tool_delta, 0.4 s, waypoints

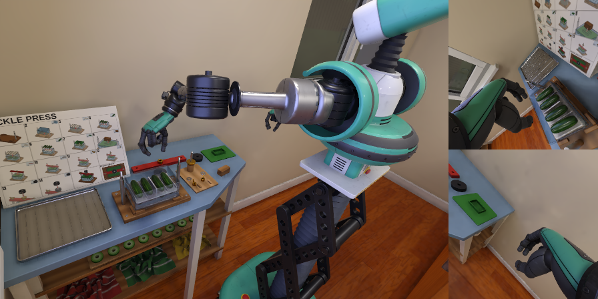R 339 558 1193, 0 100 0, -77 0 64, 18, tips 15 30 125, 24 63 125, 6 63 126, -10 40 66, -21 39 60. L -169 493 747, 13 97 -19, 82 0 57, 40, tips 15 -20 125, 24 -74 126, 6 -74 125, -10 -40 66, -22 -39 59. Base. Camera 718, 8 52 85, 99 -15 0

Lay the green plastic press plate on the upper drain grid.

R499501507500500500501t500499500m500501500r500500500l500500500 L521559493507500531512t500506500i500495500m500494500r500500500l500500500 B500500500
